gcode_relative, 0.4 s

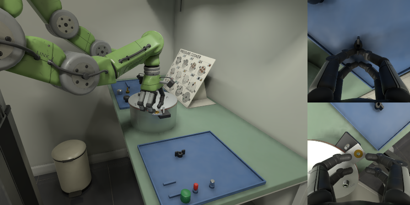R 427 -22 129, 0 -1 -100, -80 -60 1, 28, tips 18 -22 131, 18 22 131, -18 22 131, -18 -22 131. L 579 323 25, 0 0 -100, 77 64 0, 4, tips 19 7 147, 18 -12 147, -18 -7 145, -18 7 145. Base. Camera 141 -639 465, 39 83 -41, 90 -43 -1

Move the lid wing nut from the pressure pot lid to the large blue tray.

T1 G91 G1 X0.5 Y-0.4 Z-9.8 A0.0 B0.0 C0.0 S27.5
T2 G91 G1 X-0.5 Y-0.2 Z4.5 A0.0 B0.0 C0.0 S18.8
T2 M100 (thumb) -0.1 8.6 0.1
T2 M100 (index) 0.0 -7.5 0.4
T2 M100 (middle) 0.0 -9.0 1.3
T2 M100 (ring) 0.0 9.0 1.2
